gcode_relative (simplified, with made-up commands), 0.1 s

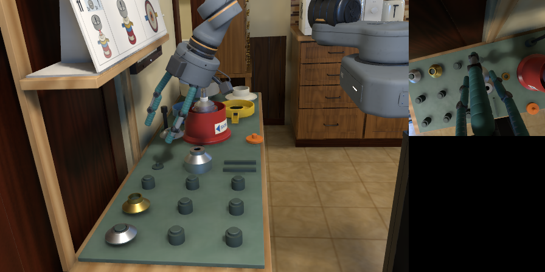R 588 123 123, 48 0 -88, 44 -87 24, 67. Camera 374 932 434, 14 -92 -38, -99 -12 -6

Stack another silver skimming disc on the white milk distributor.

G91 G1 X-6.0 Y-21.6 Z9.6 A0.0 B0.0 C0.0 S55.7
